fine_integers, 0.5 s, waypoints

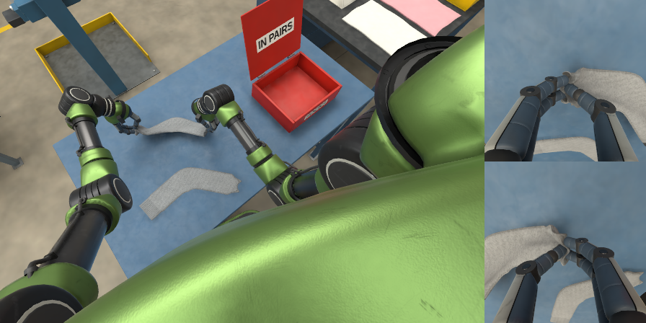R 537 -113 74, 1 0 -100, -80 -59 0, 0, tips 0 -6 146, 12 6 147, -12 6 147. L 674 163 73, 0 0 -100, 6 -100 0, 0, tips 0 7 146, 12 -3 148, -12 -4 146. Base. Camera 83 -26 852, 31 -16 -94, -47 -88 0
53725,-11306,7408,-28025,14147,-88,0,0,-596,14578,1152,615,14689,-1151,636,14685,67365,16306,7346,-31382,-974,-37,0,0,703,14568,1152,-344,14761,-1151,-363,14647,0,0,0

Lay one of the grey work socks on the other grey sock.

50434,-10929,8373,-28333,13537,-61,0,0,2601,12351,1151,-2024,13151,-1152,-1992,13235,62771,17106,8303,-31352,-1717,-4,25,0,-2515,12378,1152,2426,13119,-1151,2015,13186,-6,-5,0
